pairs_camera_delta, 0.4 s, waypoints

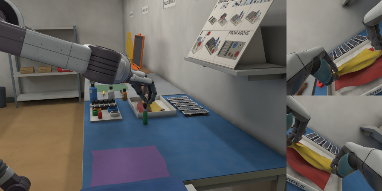R 27 26 1414, 25 92 29, 95 -30 13, 0, tips 18 48 153, 30 62 154, 6 64 155. L -3 -21 1602, 25 93 28, -95 29 -13, 0, tips 23 -41 153, 30 -63 154, 6 -60 154. Base. Camera 455, -2 -97 -25

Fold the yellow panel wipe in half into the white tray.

R: position x=+23 y=-18 z=+0 rotation rx=+0.0 ry=+0.0 rz=-0.1 thumb thumb_x=+4 thumb_y=+8 thumb_z=-2 index index_x=+0 index_y=-5 index_z=-2 middle middle_x=+0 middle_y=-3 middle_z=-1 | L: position x=+20 y=-18 z=-1 grip=-1 thumb thumb_x=+0 thumb_y=-7 thumb_z=-2 index index_x=+0 index_y=+3 index_z=-2 middle middle_x=+0 middle_y=+3 middle_z=-2 | base forward=+0 left=+0 turn_left=+0.0
